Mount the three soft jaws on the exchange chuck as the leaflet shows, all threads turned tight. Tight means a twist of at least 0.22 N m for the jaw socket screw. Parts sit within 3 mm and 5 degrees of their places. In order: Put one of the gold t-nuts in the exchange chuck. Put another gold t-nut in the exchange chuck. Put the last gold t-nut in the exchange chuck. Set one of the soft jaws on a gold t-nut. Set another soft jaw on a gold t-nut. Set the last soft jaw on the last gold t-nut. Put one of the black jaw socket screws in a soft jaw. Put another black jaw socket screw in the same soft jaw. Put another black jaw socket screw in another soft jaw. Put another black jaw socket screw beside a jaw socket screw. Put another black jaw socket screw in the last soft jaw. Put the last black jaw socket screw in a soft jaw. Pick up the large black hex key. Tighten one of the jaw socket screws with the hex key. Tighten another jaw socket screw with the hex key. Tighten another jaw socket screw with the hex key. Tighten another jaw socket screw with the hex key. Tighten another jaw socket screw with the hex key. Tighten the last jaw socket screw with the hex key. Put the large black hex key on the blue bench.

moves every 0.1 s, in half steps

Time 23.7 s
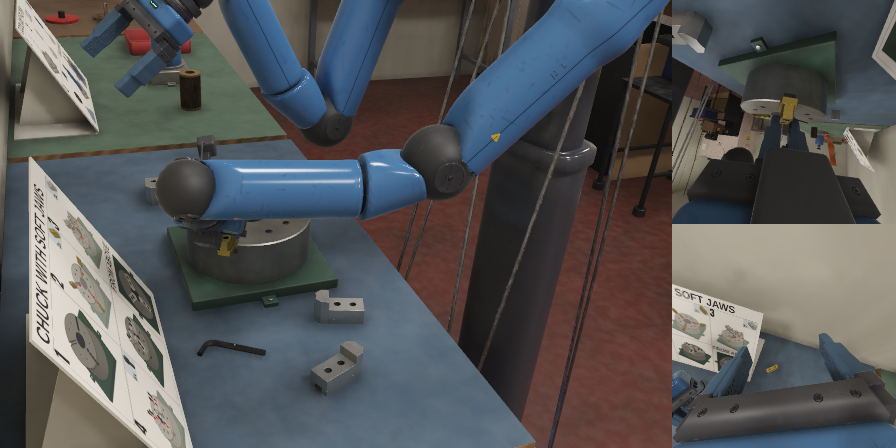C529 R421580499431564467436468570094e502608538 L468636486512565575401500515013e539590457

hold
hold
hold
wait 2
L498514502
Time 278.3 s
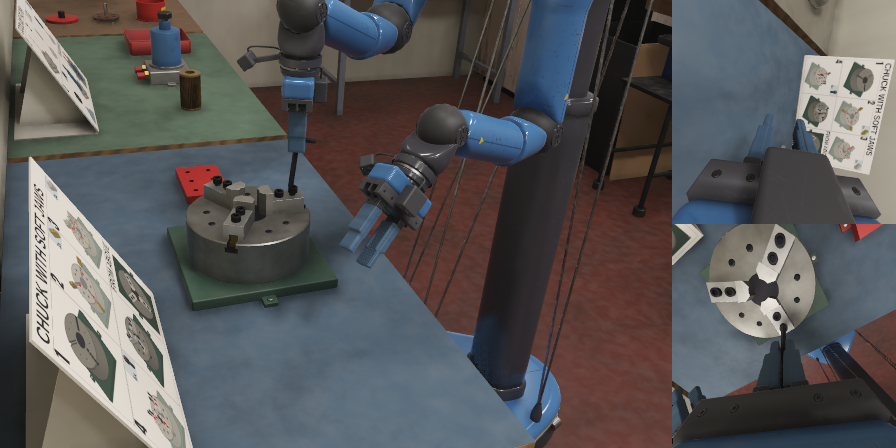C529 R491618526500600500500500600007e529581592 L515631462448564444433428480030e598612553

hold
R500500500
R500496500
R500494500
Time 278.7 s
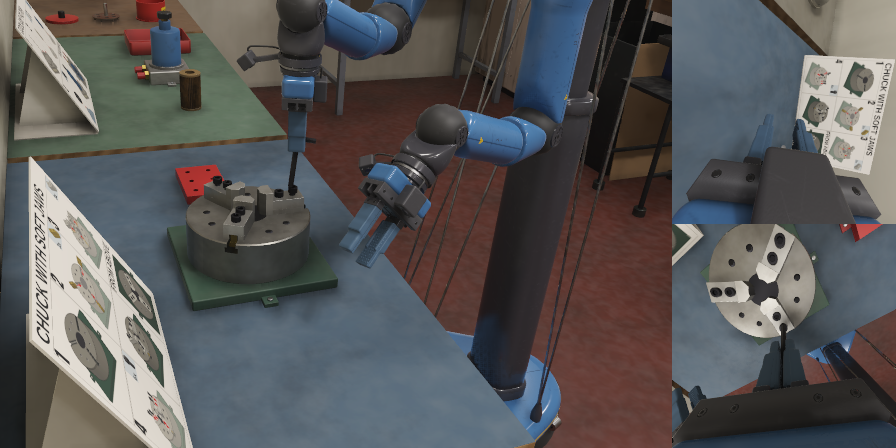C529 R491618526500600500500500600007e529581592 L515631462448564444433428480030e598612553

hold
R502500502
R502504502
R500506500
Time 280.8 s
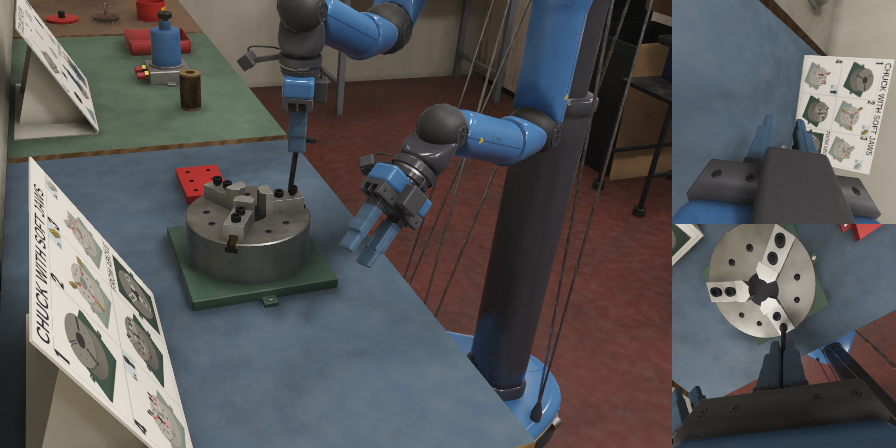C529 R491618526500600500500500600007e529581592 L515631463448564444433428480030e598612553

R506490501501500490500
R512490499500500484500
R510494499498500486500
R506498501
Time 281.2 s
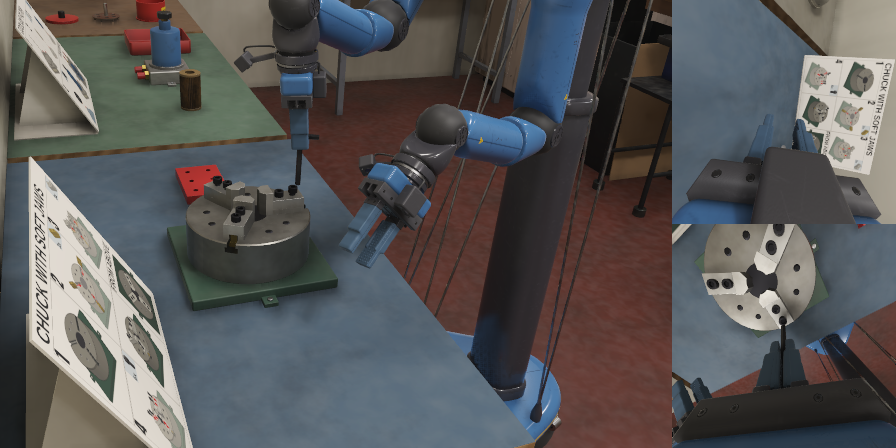C529 R492617525508600500500500600007e527579592 L515631462448564444433428480030e598612553

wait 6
R500498500
hold
hold
hold
R494500501500498500500
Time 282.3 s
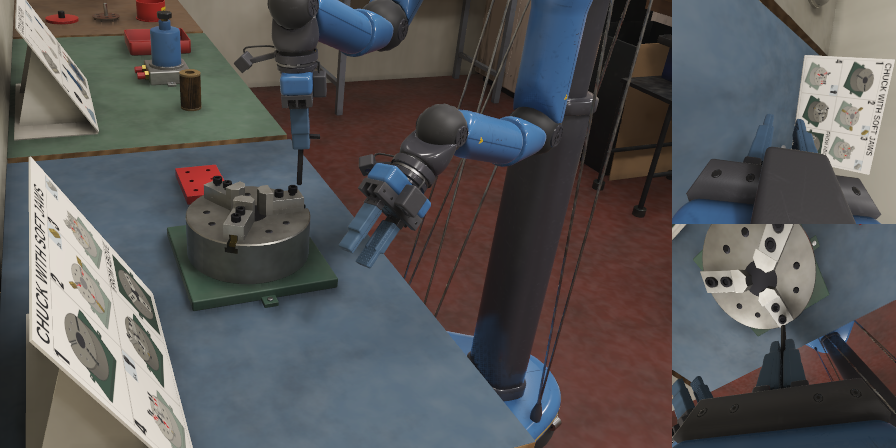C529 R493616526509600499500501600007e527579592 L515631462448564444433428480030e598612553

R490500501
R488500499500498500500
R488502499
R492502499500498500500
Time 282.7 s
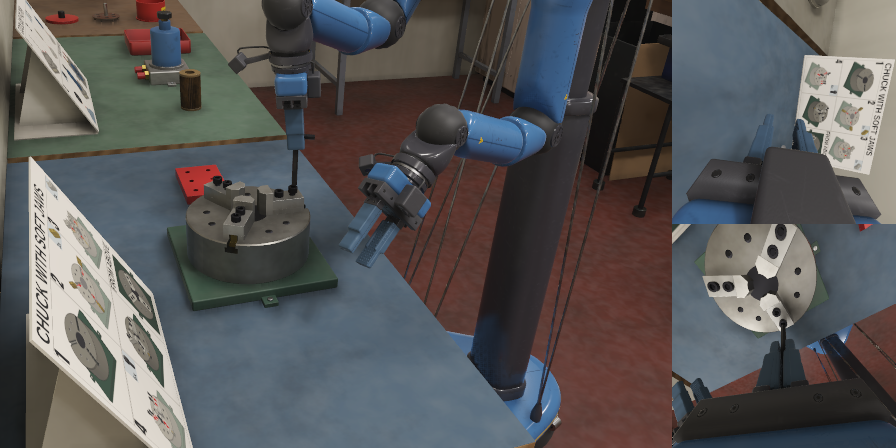C529 R491617526510600500499500600007e526578592 L515631462448564444433428480030e598612553

hold
R502502500
R502504502
R500506502
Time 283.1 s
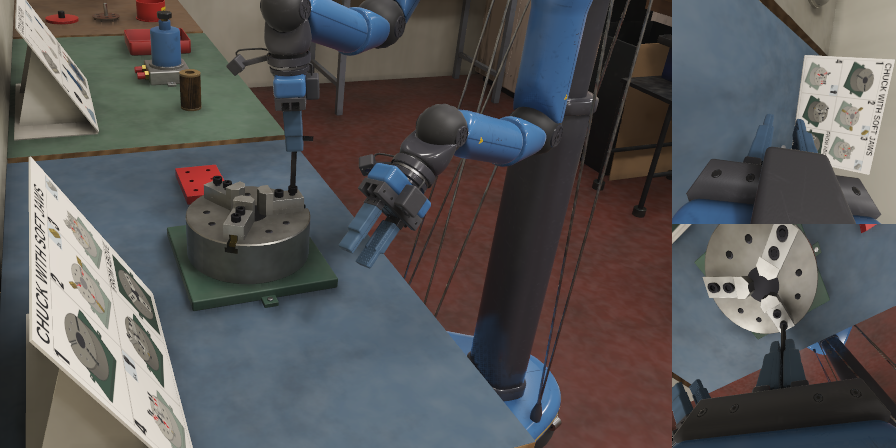C529 R490618526509600500498500600007e526578592 L515631462448564444433428480030e598612553

R500506500
R500506500
R500504500
hold
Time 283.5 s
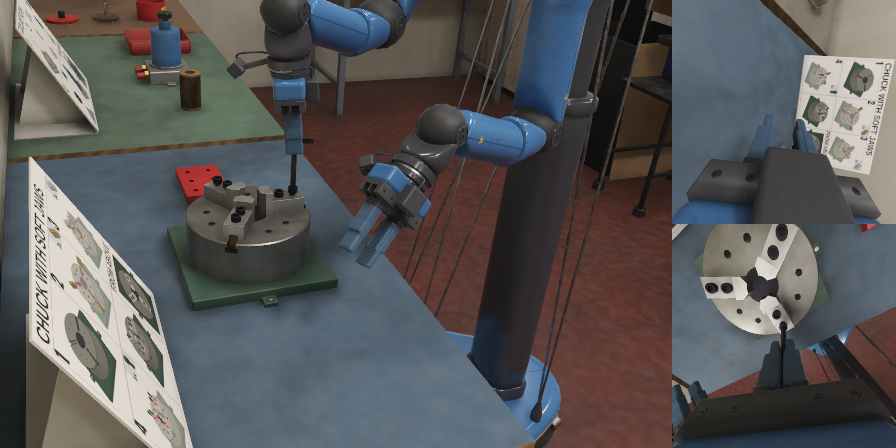C529 R490619526510600500498500600007e526578592 L515631462448564444433428480030e598612553

hold
R500500500500500504500
R500500500501500506500
R498500500499500508500
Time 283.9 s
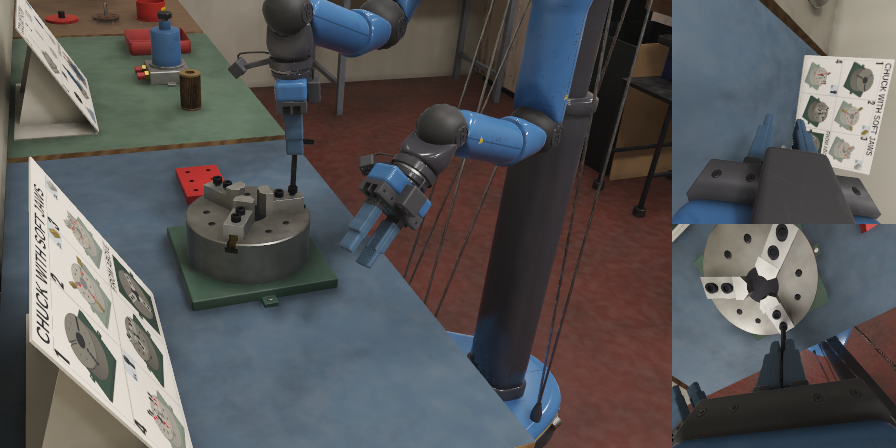C529 R490619526508600500498500600007e526578592 L515631462448564444433428480030e598612553

R496498500499500510500
R496498500499500512500
R494498501499500512500
R494500499499500510500
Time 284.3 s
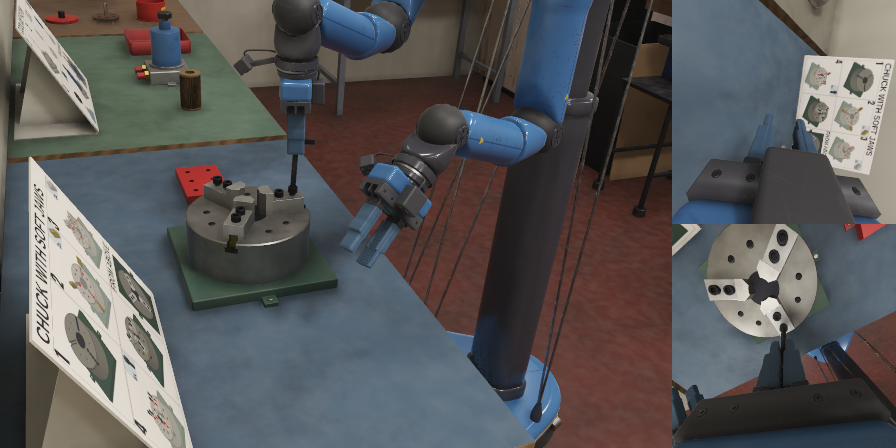C529 R491619526502600500498500600008e528580592 L515631462448564444433428480030e598612553

R496500499499500510500
R496500500499500508500
hold
R496500500500500504500
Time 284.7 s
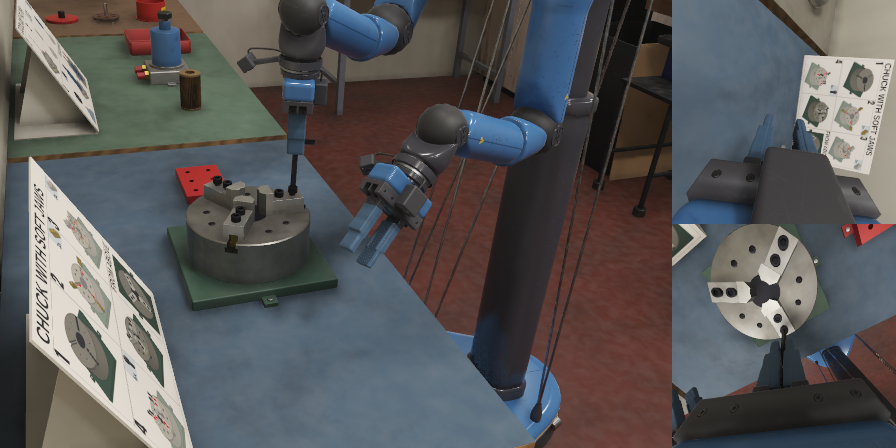C529 R490619526498600500498500600008e530581593 L515631462448564444433428480030e598612553

hold
R496500500500500500500
R496500500500500496500
hold
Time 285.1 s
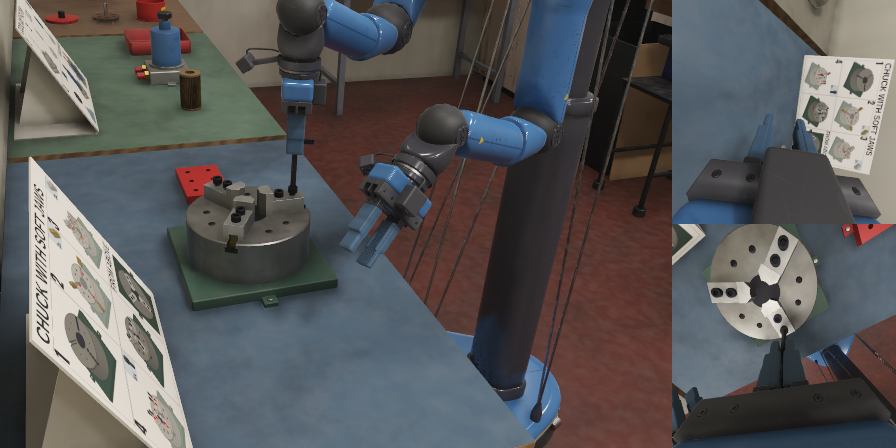C529 R490619526499600500498500600008e529581592 L515631462448564444433428480030e598612553

R498500500500500498500
hold
hold
hold
R500492500
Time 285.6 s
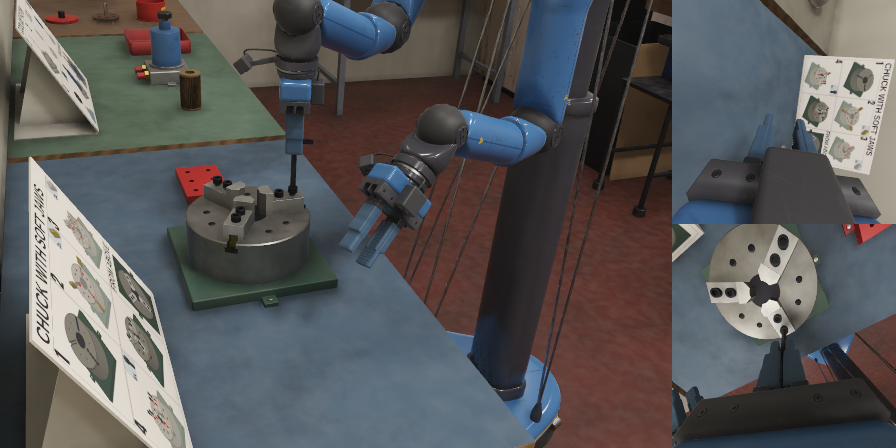C529 R490619526501600500498500600007e529580592 L515631462448564444433428480030e598612553

R500486500
R504484501500490502500
R506488503500478502500
R510494503500466500500
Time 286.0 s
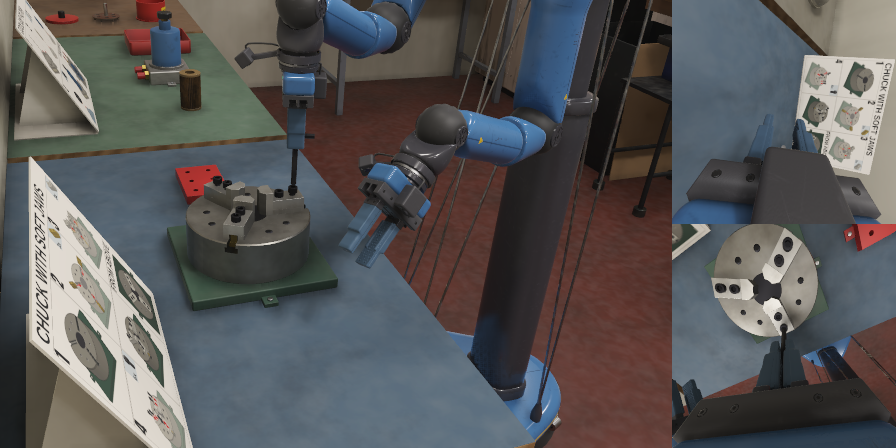C529 R490616526500600500490500599007e529580592 L515631462448564444433428480030e598612553

R513498504500460498500
R510498503500470500500
R506500501500482500500
R504500501502490500500
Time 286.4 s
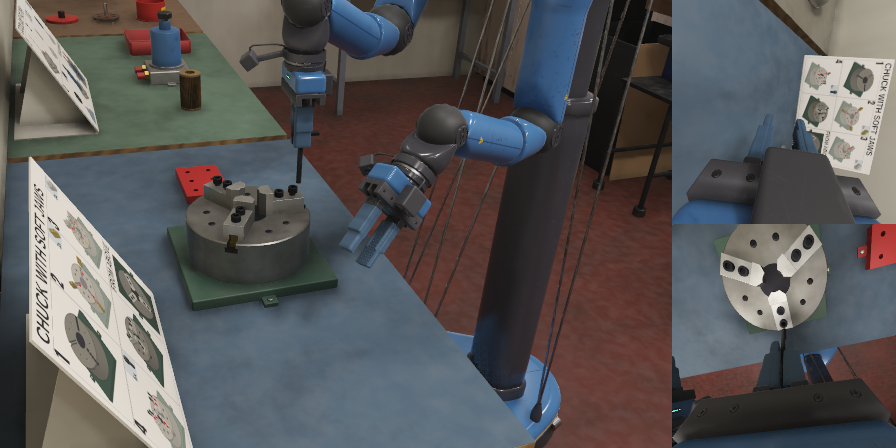C529 R492616526500600500467500595007e530581593 L515631462448564444433428480030e598612553

hold
R500498500500498500500
hold
hold
R500500502
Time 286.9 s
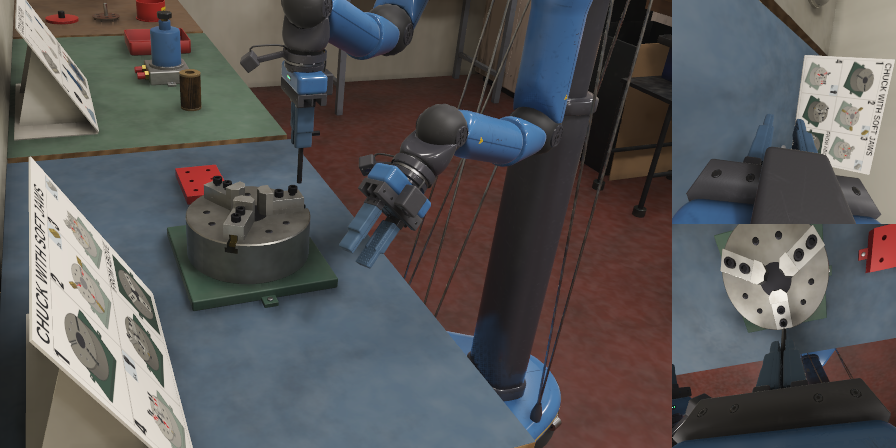C529 R493616526500600500465500594007e530581593 L515631462448564444433428480030e598612553

hold
hold
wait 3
R496500499500520500500
R490502497500540500500
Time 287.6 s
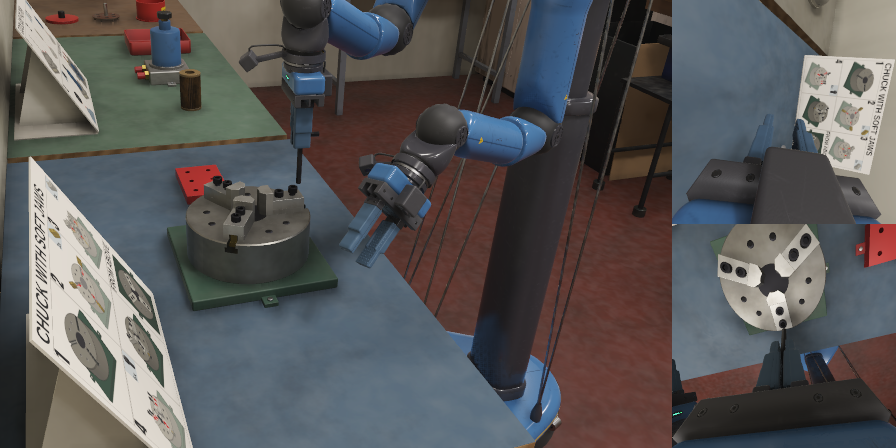C529 R492616526500600500471500596007e530581593 L515631462448564444433428480030e598612553

R487502496500544500500
R489502495498542500500
R494502497498526500500
R498500500500508500500
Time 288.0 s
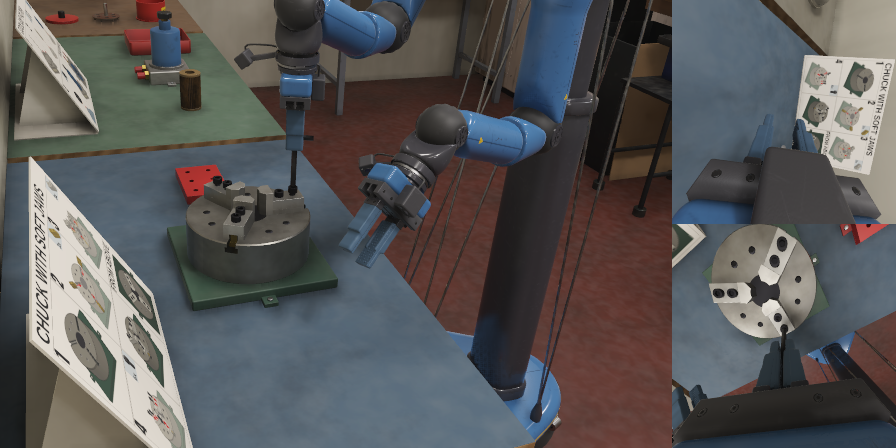C529 R490617526500600500500500600007e529580592 L515631462448564444433428480030e598612553

R500502502
R502504500
R502506500
R500506500
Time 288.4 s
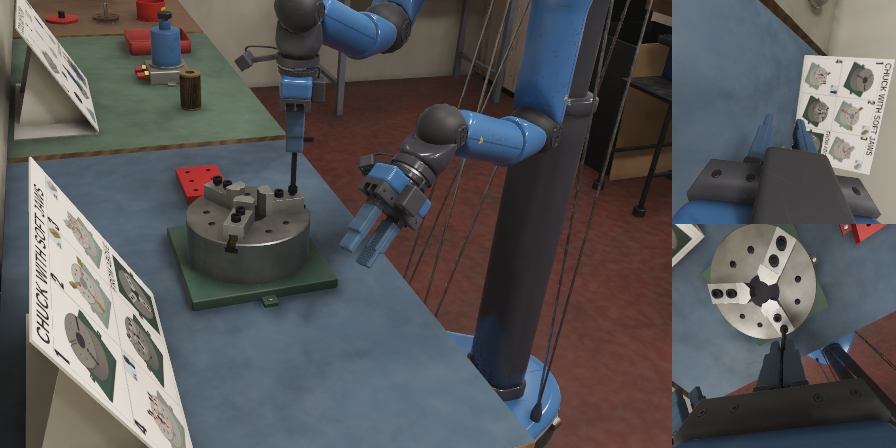C529 R490618526500600500500500600007e529580592 L515631462448564444433428480030e598612553

R500508500
R500506500
hold
hold
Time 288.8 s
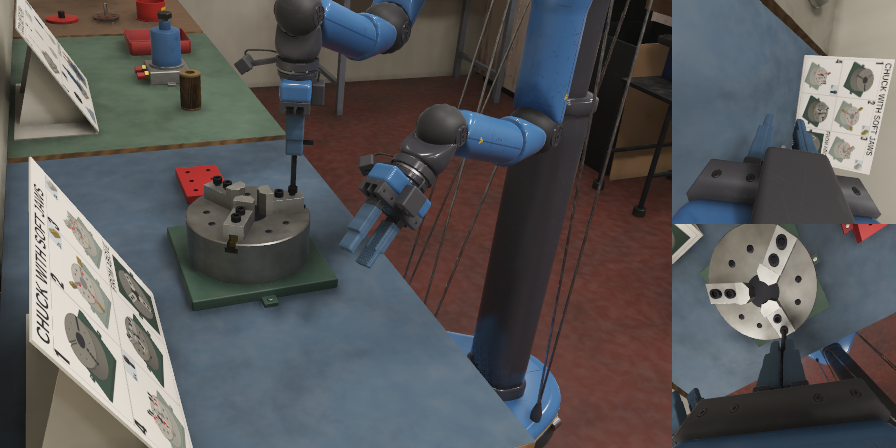C529 R490619526500600500500500600007e529580592 L515631462448564444433428480030e598612553

R500498500500546500500
R500496500500592500500
R500496500500608500500
R500496500500608500500
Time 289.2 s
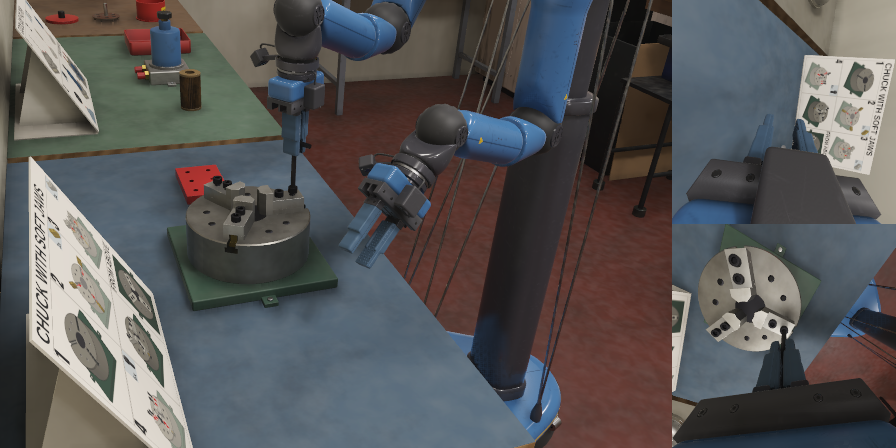C529 R490619526500600500561500579007e529580592 L515631462448564444433428480030e598612553

R500496502500608500500
R502496502500610500500
R502498502500610500500
R502498500500608500500
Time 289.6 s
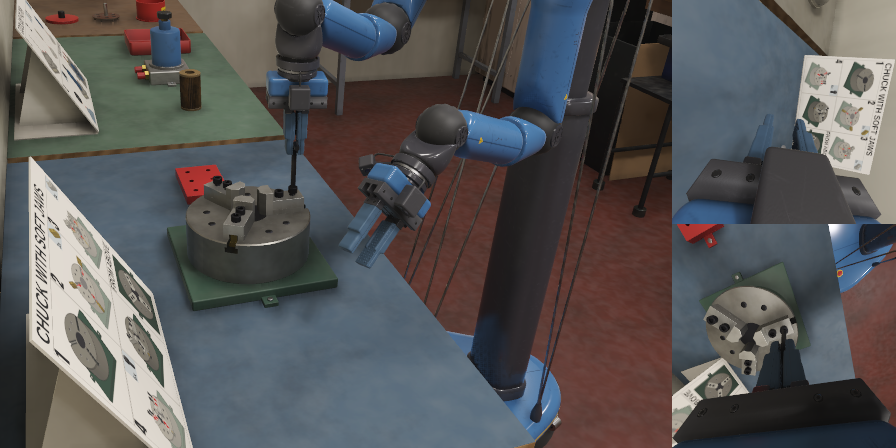C529 R490619526500600500598500518007e529581593 L515631462448564444433428480030e598612553

R500498500500608498500
R500498500500610498500
R502498502500610500500
R502498502500608500500
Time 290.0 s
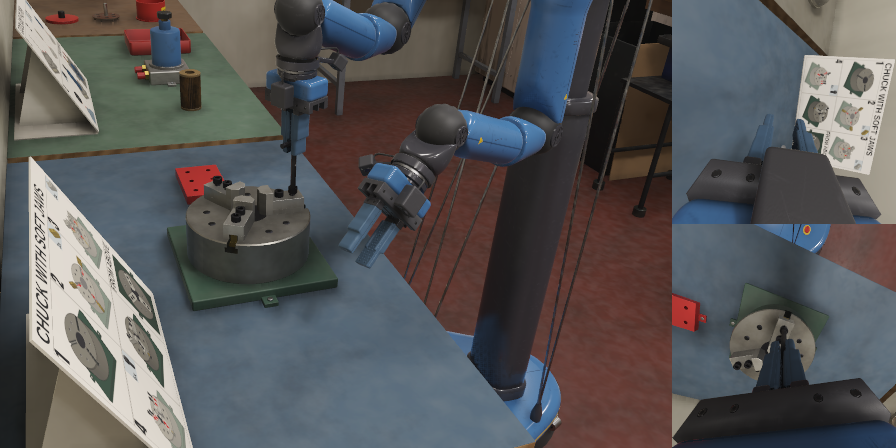C529 R490619526500600500573500431007e529581593 L515631462448564444433428480030e598612553

R502500500500608498500
R502500500500608498500
R502500500500608500500
R502500500500610500500
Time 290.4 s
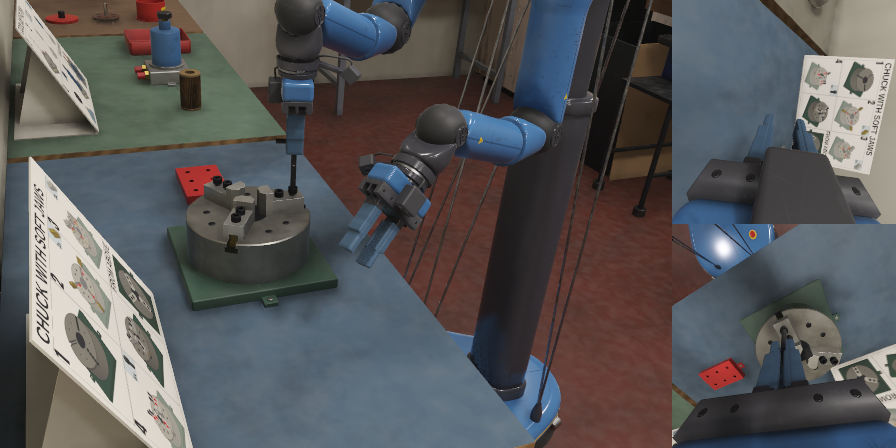C529 R490619526500600500498500400007e529581592 L515631463448564444433428480030e598612553

R502500500500610498500
R502500500500608498500
R502498500500608498500
R502498500500610500500
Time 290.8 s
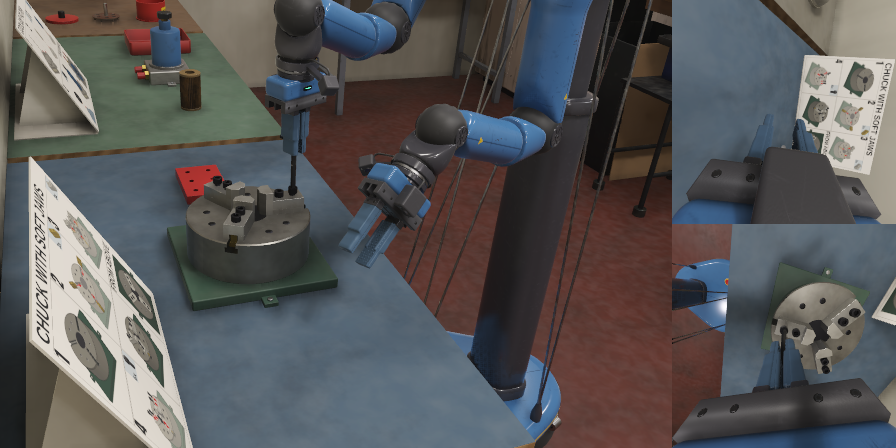C529 R490619526500600500425500434007e529580592 L515631462448564444433428480030e598612553

R502498500500610500500
R502498500500608500500
R502498500498608500500
R502498500498602500500
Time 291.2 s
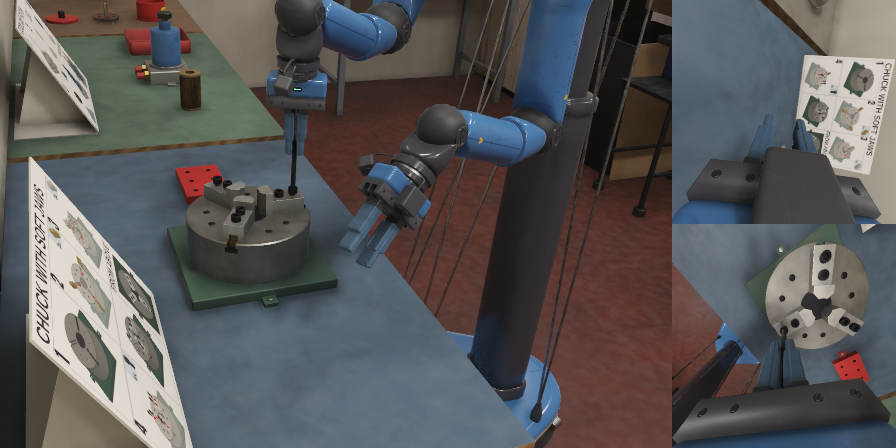C529 R490619526500600500400500501007e529581592 L515631462448564444433428480030e598612553

R500496500500562498500
R500494500500522498500
R502488500
R502486500500492500500
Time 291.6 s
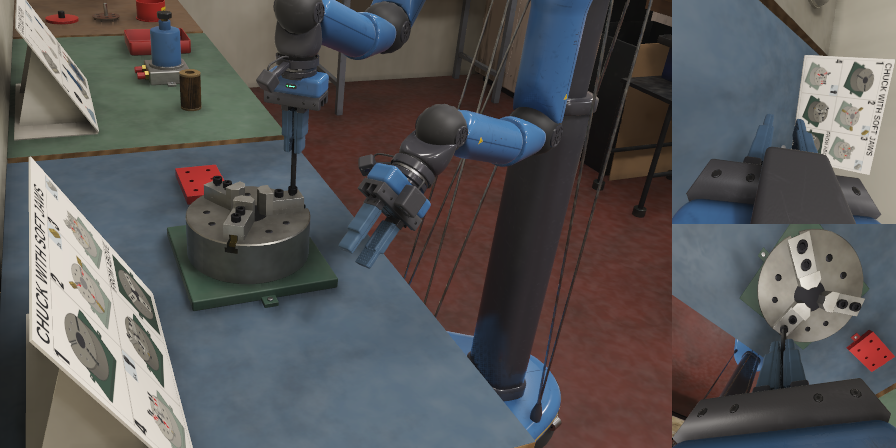C529 R490618526500600500404500529007e529580592 L515631462448564444433428480030e598612553

R502490500500452500500
R500496502500408500500
R500500500500390500500
R500500500500388500500
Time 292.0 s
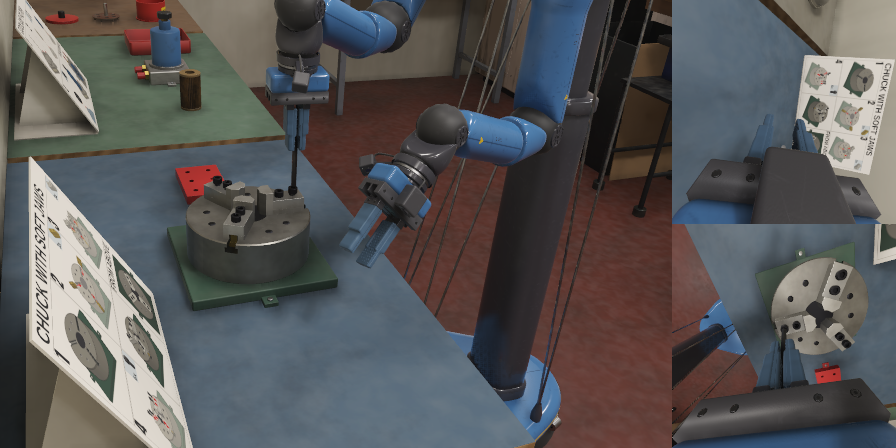C529 R490617526500600500408500462007e529580592 L515631462448564444433428480030e598612553

R500500500498388500500
R500500502500388500500
R500498502500386500500
R500498500500386500500
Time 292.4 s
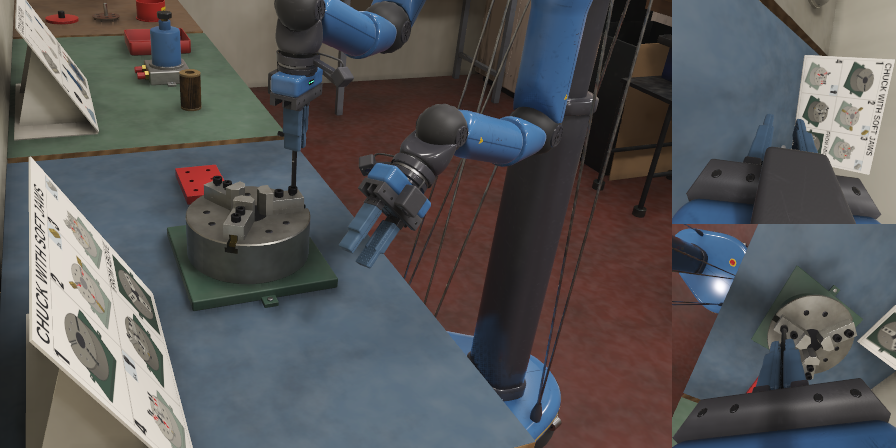C529 R490617526500600500469500405007e529580592 L515631462448564444433428480030e598612553

R500500500500388500500
R500498500500388500500
R500498500500388500500
R500498500500388500500
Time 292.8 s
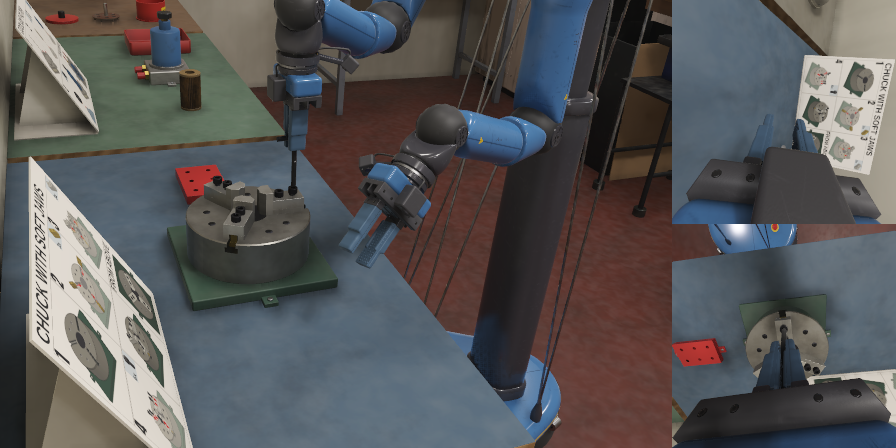C529 R490617526500600500552500415007e529580592 L515631462448564444433428480030e598612553

R500500502500388500500
R500500502500386500500
R500500500500386500500
R500498500500388500500
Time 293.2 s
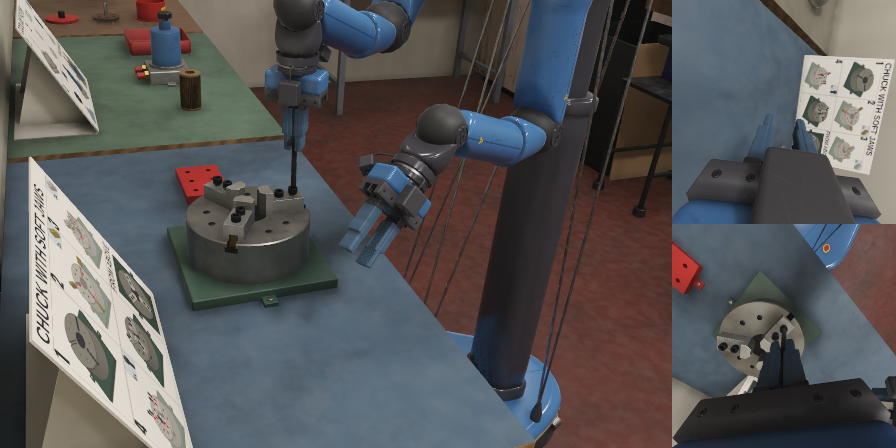C529 R490617526500600500597500474007e528580592 L515631462448564444433428480030e598612553

R500498500500388500500
R500498500500388500500
R500500500500388500500
R502500500498386500500
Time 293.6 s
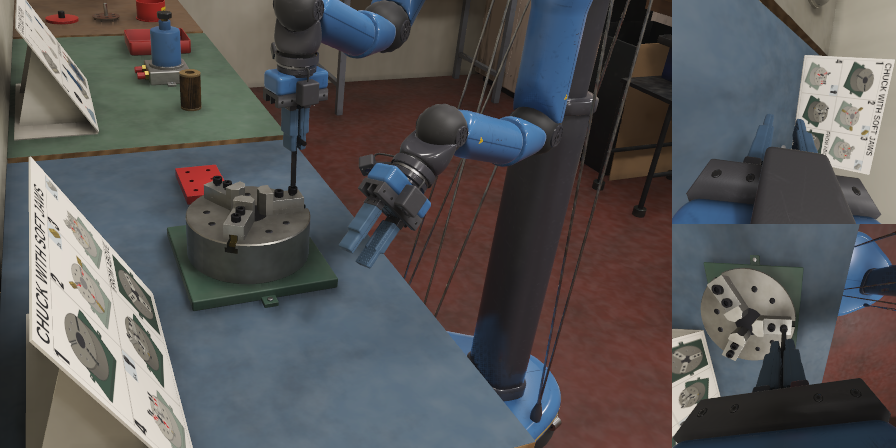C529 R490617526501600500583499556007e528580592 L515631462448564444433428480030e598612553

R502498500498386500500
R500498500500388502500
R500498500500386502500
R500500500500394500500
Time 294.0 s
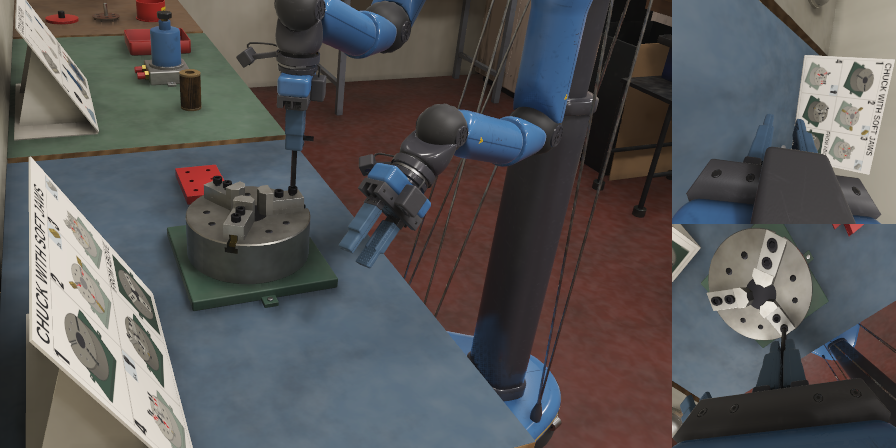C529 R490617526500600500500500600007e529580592 L515631462448564444433428480030e598612553

R500500500500426500500
R500500500500460500500
R500504502500484500500
R500506502
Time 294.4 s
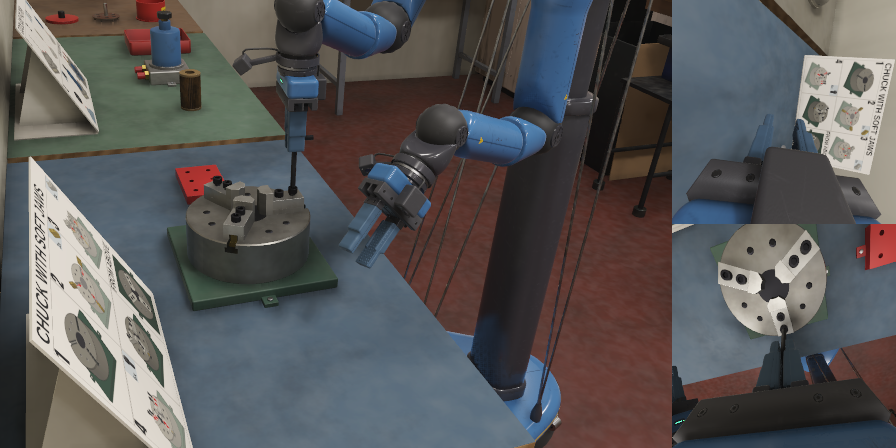C529 R490618526500600500473500596007e529580592 L515631462448564444433428480030e598612553

R500506500
R502506500
R500504500500500500500
hold
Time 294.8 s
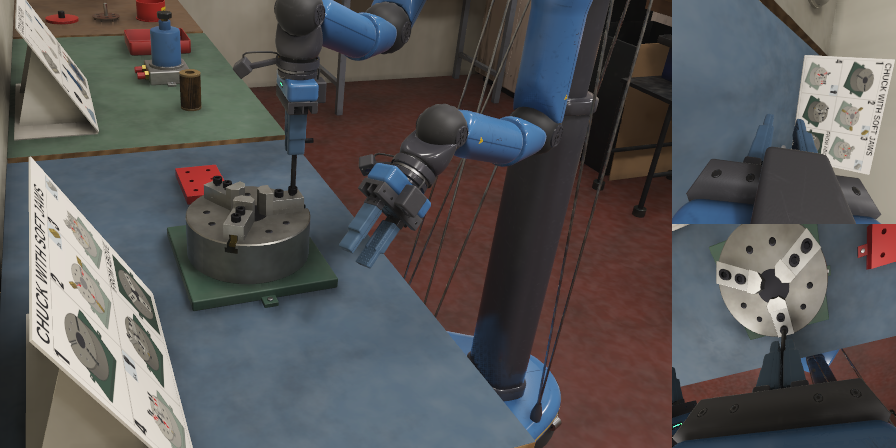C529 R490619526500600500473500596007e529580592 L515631462448564444433428480030e598612553

hold
hold
R500500500500548500500
R500500500500598500500
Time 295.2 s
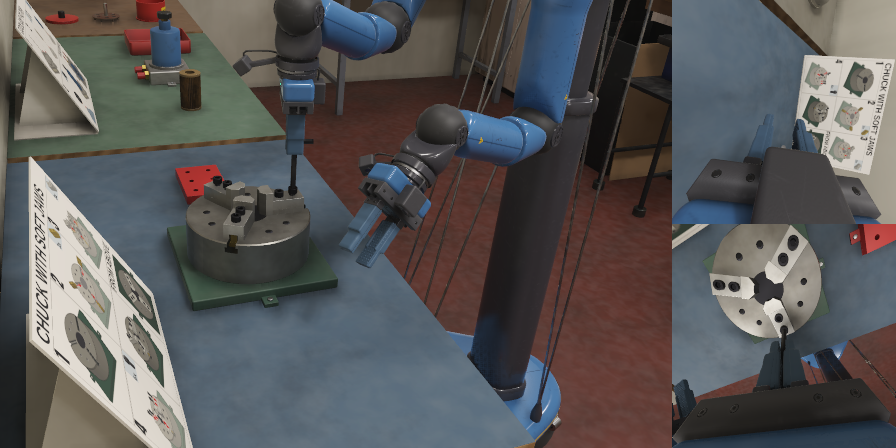C529 R490619526500600500498500600007e529580592 L515631462448564444433428480030e598612553

R500500500500614500500
R500500500500614500500
R500500500500614500500
R500500502500614500500
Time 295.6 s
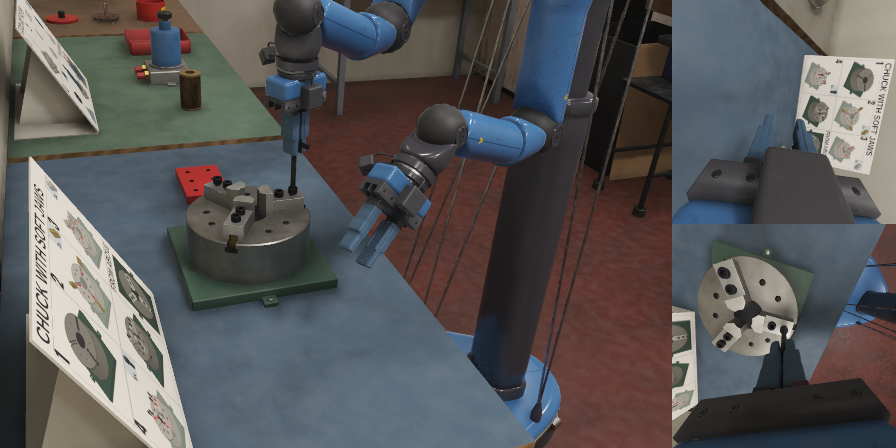C529 R490619526500600500575500566007e529580592 L515631462448564444433428480030e598612553

R502500502500616500500
R502500502500616500500
R502500500500614500500
R500500500500614498500
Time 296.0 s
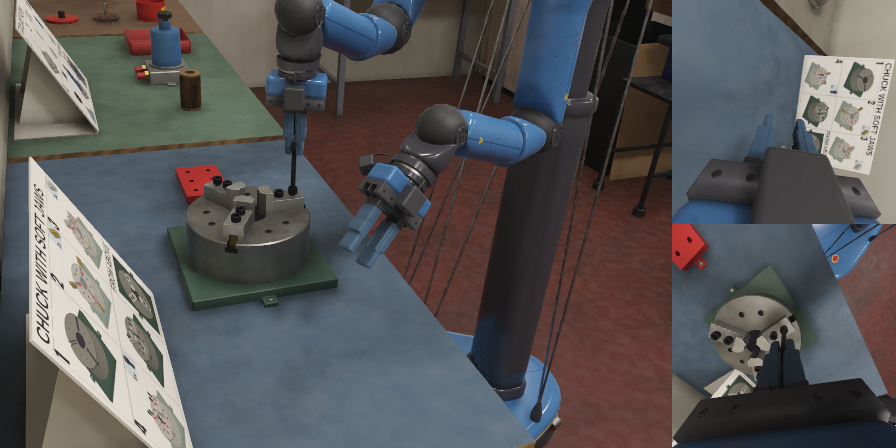C529 R490619526500600500600500495007e529581593 L515631462448564444433428480030e598612553

R500500500500614498500
R502500500500614500500
R502500500502616500500
R502500500500616498500
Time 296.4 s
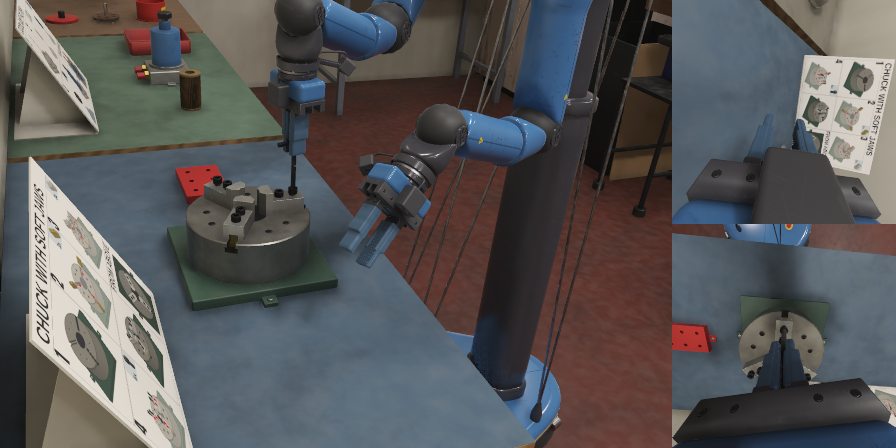C529 R490619526500600500550501413007e529580592 L515631462448564444433428480030e598612553

R502500502500614498500
R502500502500614500500
R502500500500616500500
R502500500500616498500
